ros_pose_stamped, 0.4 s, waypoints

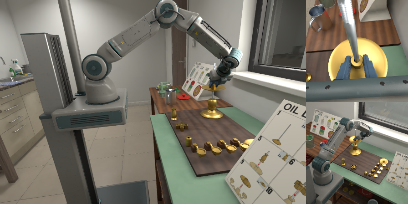R 671 72 198, 1 71 -71, 100 -1 0, 26. Base. Camera 223 -772 422, 10 94 -32, 99 -13 -6
pose: {position: {x: 0.6715, y: 0.0721, z: 0.1981}, orientation: {x: -0.657, y: -0.649, z: -0.274, w: 0.269}}
gripper: {position: 0.0257}
base: {forward: 0.0000, left: 0.0000, turn_left: 0.000}

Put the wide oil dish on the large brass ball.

pose: {position: {x: 0.6715, y: 0.0713, z: 0.1461}, orientation: {x: -0.657, y: -0.649, z: -0.275, w: 0.269}}
gripper: {position: 0.0000}
base: {forward: -0.0001, left: 0.0000, turn_left: 0.000}
